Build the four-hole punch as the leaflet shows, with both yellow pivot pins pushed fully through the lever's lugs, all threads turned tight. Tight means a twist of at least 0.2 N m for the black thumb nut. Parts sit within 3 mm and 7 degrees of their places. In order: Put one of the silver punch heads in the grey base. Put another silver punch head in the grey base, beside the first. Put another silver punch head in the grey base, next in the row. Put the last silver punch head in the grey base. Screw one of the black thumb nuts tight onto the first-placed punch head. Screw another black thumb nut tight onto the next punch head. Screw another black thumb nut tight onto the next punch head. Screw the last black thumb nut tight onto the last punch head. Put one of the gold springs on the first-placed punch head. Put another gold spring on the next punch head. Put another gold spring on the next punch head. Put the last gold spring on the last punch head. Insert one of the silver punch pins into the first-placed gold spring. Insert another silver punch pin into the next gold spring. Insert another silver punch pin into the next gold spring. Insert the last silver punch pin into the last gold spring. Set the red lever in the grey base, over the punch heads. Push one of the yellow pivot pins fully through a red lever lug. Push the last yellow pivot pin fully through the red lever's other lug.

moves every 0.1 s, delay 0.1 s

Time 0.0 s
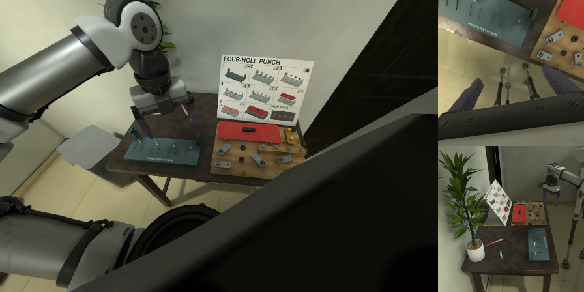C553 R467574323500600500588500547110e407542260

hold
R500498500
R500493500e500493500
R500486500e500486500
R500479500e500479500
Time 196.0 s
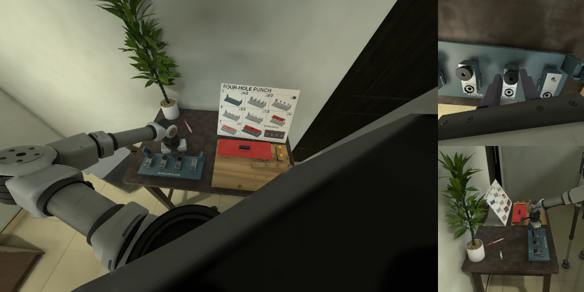C553 R447663353499600501597501523032e409562281

R500492500
R503485499500498500500
R517479495500493500500
R533478491500487500500
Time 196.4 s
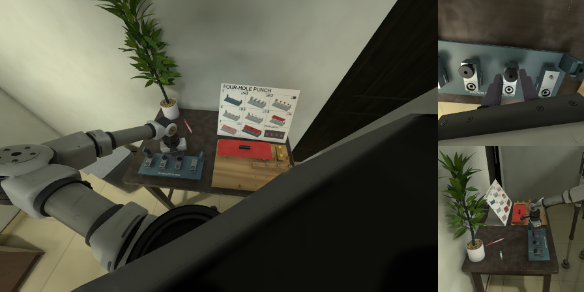C553 R448659352499600501597500525032e410559281

R545483487500483500500
R548490486499481500500
R549495486499480500500
R550498486500480500503
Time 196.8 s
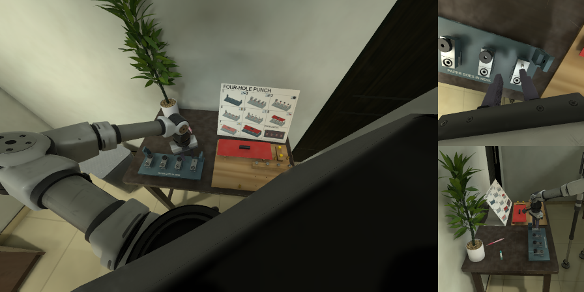C553 R466653347499600501588501547032e413554287

R550499486500480500500
R550500486500480500500
R549500486500480500500
R549500486500480499500
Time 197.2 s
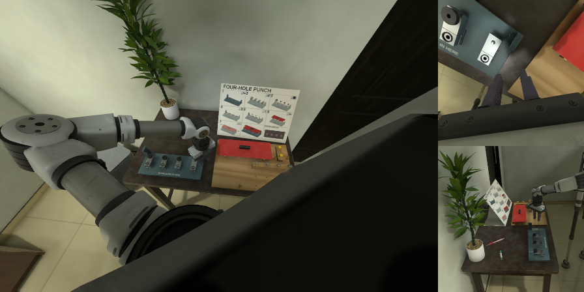C553 R489652341499600501569500572035e420554298

R549499486499480499500
R550500486499480500500
R550500486500480500500
R549500486500480500503
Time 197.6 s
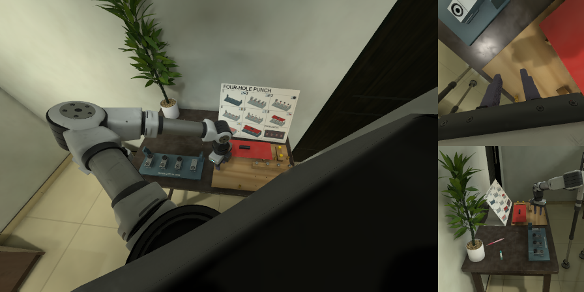C553 R509657335499600500546500589035e430561311

R549500485500480500500
R550500486500480500500
R550500486500480500500
R549500487500479499500
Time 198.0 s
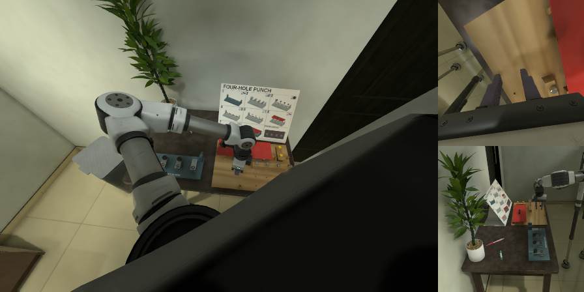C553 R527652331499600500523500597038e446560324

R549500486500480499500
R549500486500480500500
R550501486500480500500
R550503486501480500503
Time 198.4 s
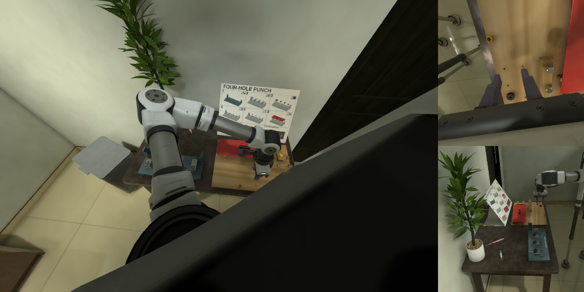C553 R550652324500600500491500600038e465565333

R548506487501481500500
R544509487500482500500
R533512491500486499500
R520513494500492499500
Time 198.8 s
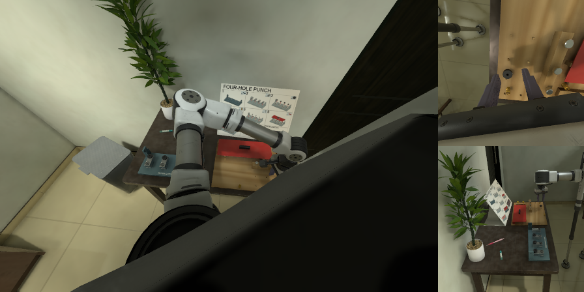C553 R566655320499600500469500595041e483570337

R508509498
R502503500500499500500
R500500500
hold
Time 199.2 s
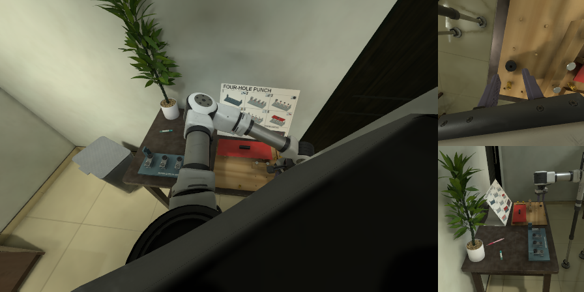C553 R570658319500600500464500593041e486571337

R500501500
R499507500
R499514500501500500500
R499521500
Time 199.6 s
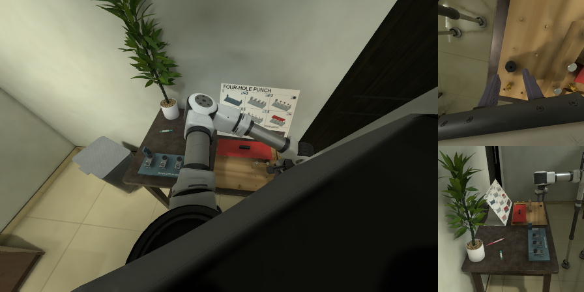C553 R569661319500600500464500593041e486573337

R500524500
R500523500
R500518500
R499510500
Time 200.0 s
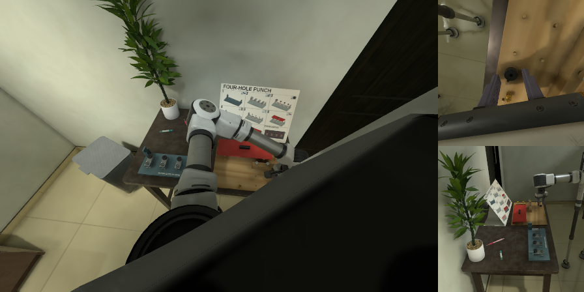C553 R569670319500600501464499593041e488578337

hold
hold
R500500500500500499477
hold
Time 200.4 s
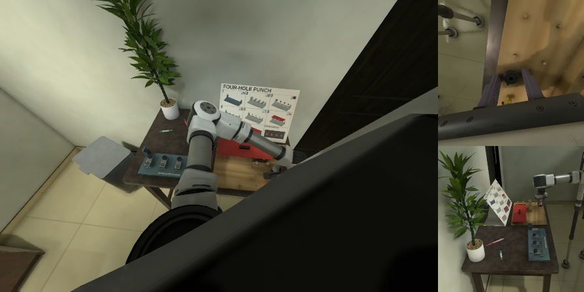C553 R569671319500600501464499593041e487578337

hold
hold
hold
hold
hold
R500500500500500500490
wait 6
R500492500
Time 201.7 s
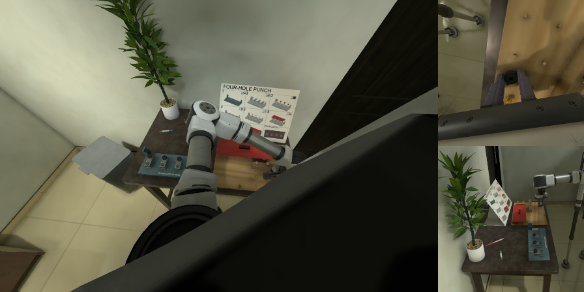C553 R569671319500600501464499593025e487578337

R498482501500498500500
R490468504500492500500
R481461506500484501500
R472463509500476501500
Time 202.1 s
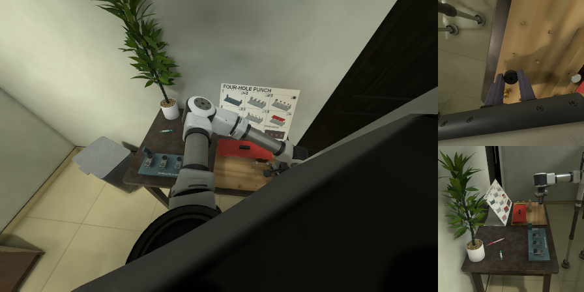C553 R565659320500600501454499589025e481572337

R467471511500470501500
R463481512500467500500
R462488511500467500500
R462493512500467500500
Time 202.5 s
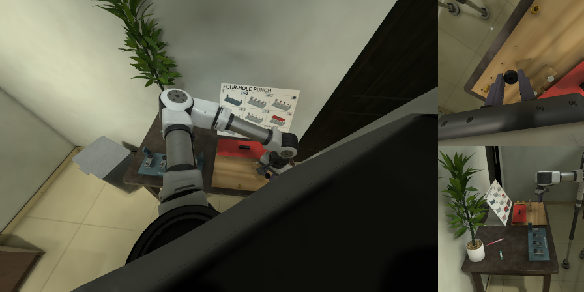C553 R549650325500600501417499556025e465565333

R463496512499467500500
R463499512499467500500
R463500512500468501500
R463500512500468501500
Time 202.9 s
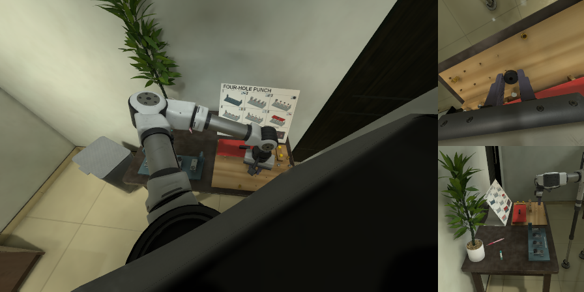C553 R534649330500600501401500513025e449563326

R463500512500467500500
R463500512500467500500
R463500511500467500500e469501477
R463500511500468500500
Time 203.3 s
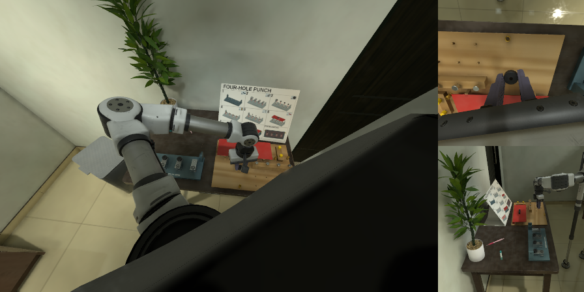C553 R519649334500600500406500466025e436563317

R463500512500468500500
R463500512500467501500
R463500512500467501500
R463500512500467500500
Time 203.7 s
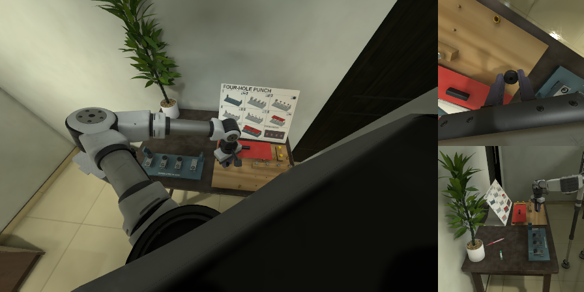C553 R505650339500600500427500432025e425562307

R463500512500468500500
R463500512500468500500
R463501512500467501500
R463501513500467501500
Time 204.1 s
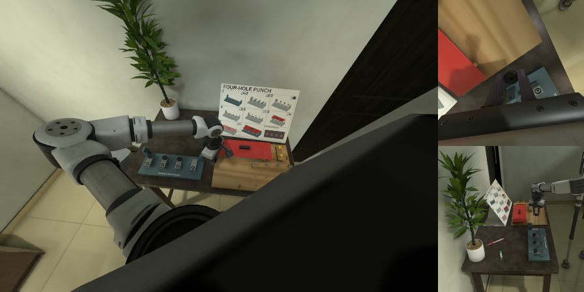C553 R490650343500600500465500406025e418562297

R463501512500467500500
R462502512501467500500
R463504511501468500500
R467510511500471501500
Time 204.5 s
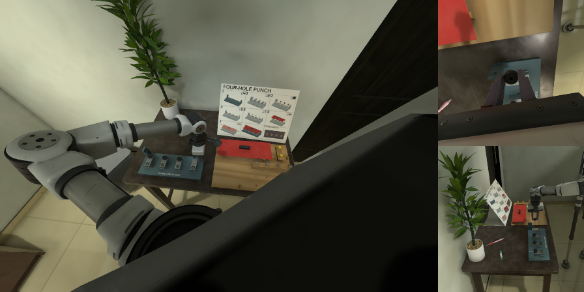C553 R473651349500600501516501401025e413562289

R473516509500476501500
R484520506500486500500
R494519502
R499512500500499500500
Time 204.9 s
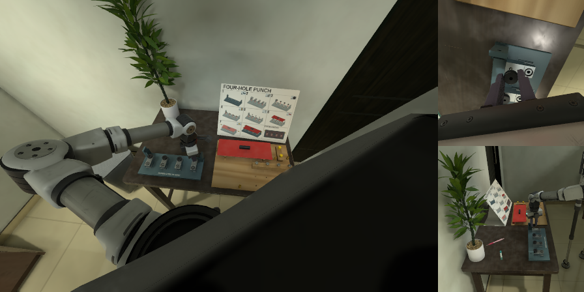C553 R467658351499600501533501406025e411566287

hold
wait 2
R501501500
R501503500
R501505500
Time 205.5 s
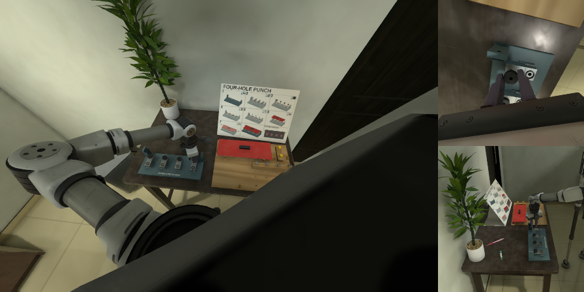C553 R467659351499600501533501406025e412567288

R500505500
R500505500
R500505500
R500504500
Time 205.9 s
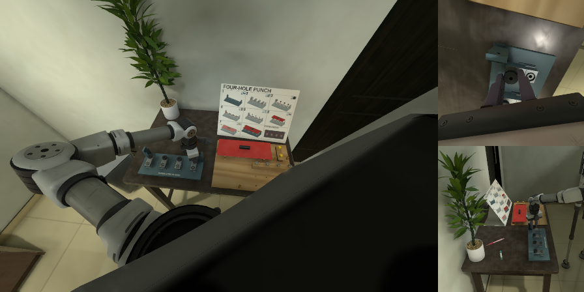C553 R467661351499600501533501406025e412568288

hold
hold
R500501500500516499500
R499501500500534499500
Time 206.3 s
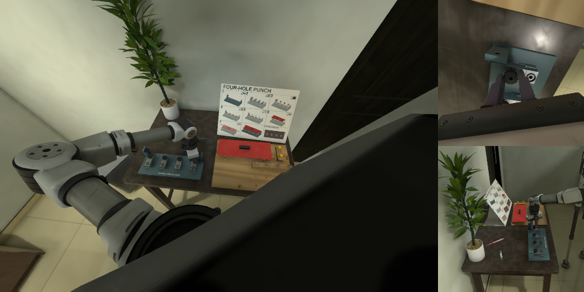C553 R467666350500600501519501402025e411572288

R499501500500550500500
R499501500500558500500
R499501500500563500500
R499501500501564500500
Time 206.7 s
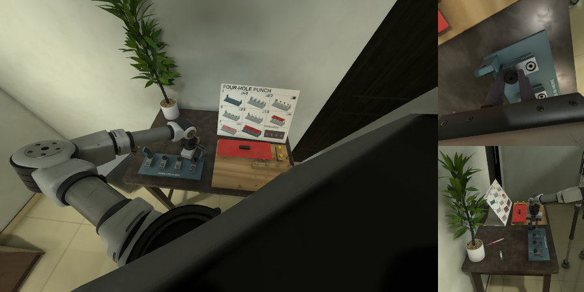C553 R467666350500600500442500419025e411570288

R499501500501564500500
R499501500500563500500
R500501500500563500500
R500501500500563500500
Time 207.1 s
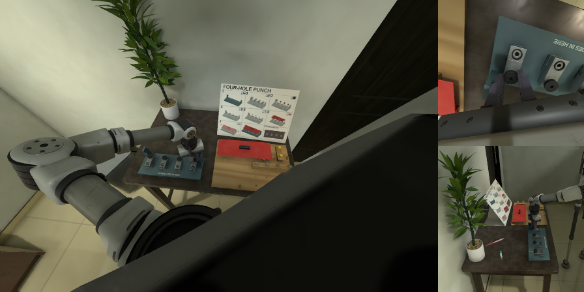C553 R467662350500600501400500493025e412564289

R500501500500564500500
R500501500500564500500
R500501500500564500500
R500501500500564500500
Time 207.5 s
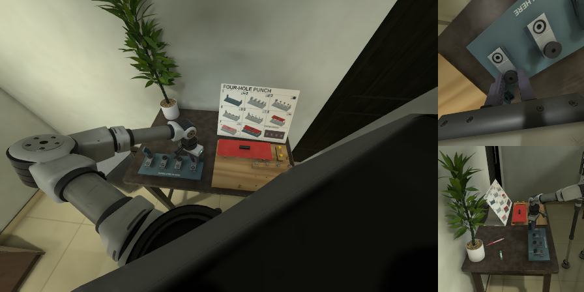C553 R467666350500600501433499574025e412567290

R500501500500564500500
R500501500500563500500
R500501500500563500500
R500501500500564500500
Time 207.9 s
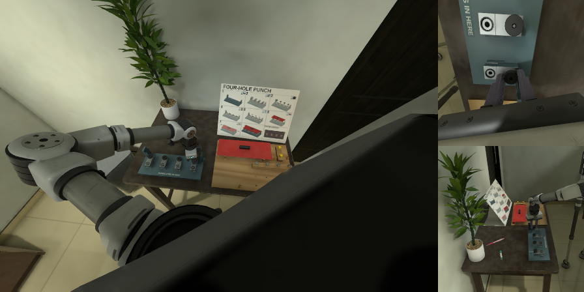C553 R467662351499600501515499599025e413562290

R500501500500564500500
R500501500500564500500
R500501499500564500500
R500501499500564500500
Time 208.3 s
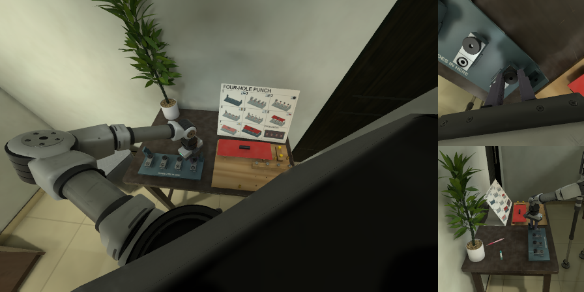C553 R467662351499600501580500560025e414561291

R500501499500563500500
R500501499500562500500
R500501499500555500500
R500501499500545500500
